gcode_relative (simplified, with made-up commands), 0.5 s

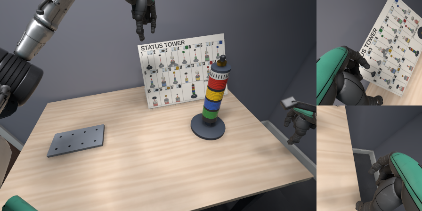R 597 -200 849, 0 0 -100, 100 1 0, 40, tips 15 9 124, 15 84 125, 6 44 74, -10 40 66, -21 39 60. L 604 288 1124, 0 0 -100, -100 0 0, 40, tips 15 -9 124, 15 -84 126, 6 -43 74, -9 -40 65, -21 -39 60. Base. Head 25 33. Camera 155 37 1263, 66 35 -66, 41 -91 -7

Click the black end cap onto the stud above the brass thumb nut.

M2
